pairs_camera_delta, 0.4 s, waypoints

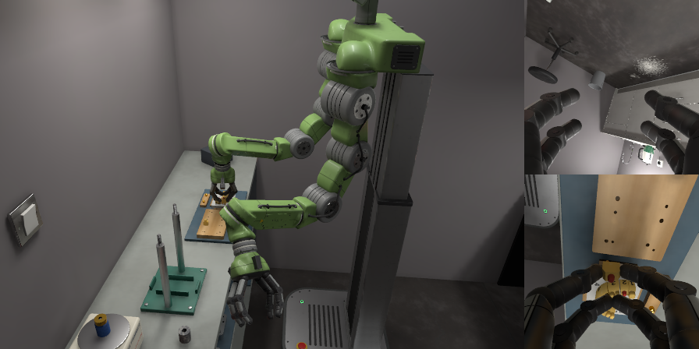R -152 85 1598, -3 76 65, -100 4 -9, 15, tips 18 -15 147, 18 16 146, -18 7 146, -18 -6 146. L -6 336 958, 23 92 -33, 82 0 57, 66, tips 18 41 147, 18 -41 147, -18 -41 147, -18 41 147. Base. Camera 1711, 1 -88 -48

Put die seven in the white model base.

R: position x=-16 y=-26 z=+31 rotation rx=+0.2 ry=-25.0 rz=-13.8 grip=-15 thumb thumb_x=+0 thumb_y=+3 thumb_z=-1 index index_x=+0 index_y=-5 index_z=-2 middle middle_x=+0 middle_y=-5 middle_z=-2 ring ring_x=+0 ring_y=+4 ring_z=-2 | L: position x=+0 y=+0 z=+0 rotation rx=+0.0 ry=+0.0 rz=+0.1 grip=+1 thumb thumb_x=+0 thumb_y=+0 thumb_z=+0 index index_x=+0 index_y=+0 index_z=+0 middle middle_x=+0 middle_y=+0 middle_z=+0 ring ring_x=+0 ring_y=+0 ring_z=+0 | base forward=+0 left=+0 turn_left=+0.0
